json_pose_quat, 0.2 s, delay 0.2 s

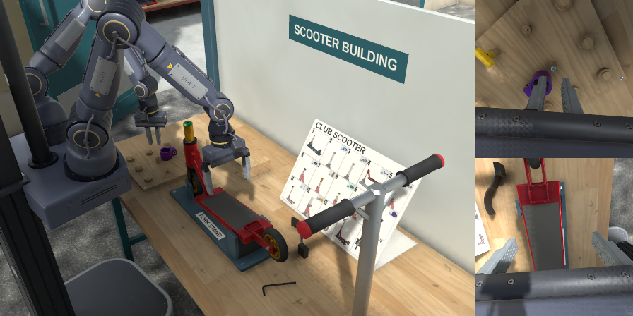R 290 -499 962, -2 -12 -99, -99 17 0, 110. L 392 46 829, 0 0 -100, -64 76 0, 21. Base. Camera -387 -1318 1723, 55 63 -54, 73 -68 -5
{"right": {"position": [0.290, -0.499, 0.962], "rotation": [0.046, 0.644, -0.763, 0.038], "gripper": 0.110}, "left": {"position": [0.392, 0.046, 0.829], "rotation": [0.001, 0.343, -0.939, -0.001], "gripper": 0.021}, "base": [0.000, 0.000, 0.000]}

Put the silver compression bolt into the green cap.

{"right": {"position": [0.290, -0.499, 0.961]}, "left": {"position": [0.392, 0.046, 0.824], "gripper": 0.020}}
